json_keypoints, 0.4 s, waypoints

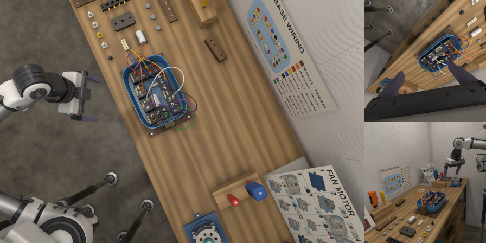R 581 188 1147, 17 -28 -94, 86 51 1, 110. Base. Camera 621 -109 1943, 8 5 -100, 58 -82 0
{"arm": {"points": [559.9, 221.2, 1260.7, 524.9, 154.6, 1146.8, 636.8, 220.7, 1147.9]}, "base": [0.0, 0.0, 0.000]}

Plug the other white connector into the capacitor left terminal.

{"done": true}
